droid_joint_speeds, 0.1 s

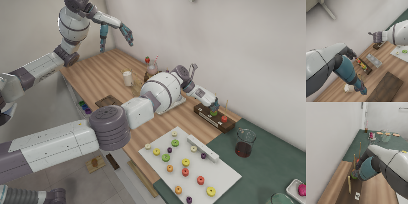R joints 122 2 -100 44 -129 81 -46, 1064 -15 84, 47 12 -88, 25 -97 0, 0, tips 27 47 153, 25 69 154, 9 56 79. L joints 113 50 -38 112 68 -112 45, 685 274 400, 0 0 -100, -100 0 0, 119, tips 21 14 152, 30 -130 154, 6 -130 154. Torso joints 364. Base. Camera 584 -700 756, 19 78 -60, 94 -32 -11

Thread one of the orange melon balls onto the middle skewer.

[0.10, 0.09, 0.02, 0.20, 0.03, 0.12, 0.03, 1.00, 0.000, -0.099, 0.020, -0.010, 0.100, 0.021, 0.000, -0.008, 0.045, 0.01, 0.01, 0.01, 0.03, 0.01, -0.01, 0.02, 0.00, 0.000, 0.000, 0.000, 0.000, 0.000, 0.000, 0.000, 0.000, 0.000, 0.001, 0.000, 0.000, 0.00]
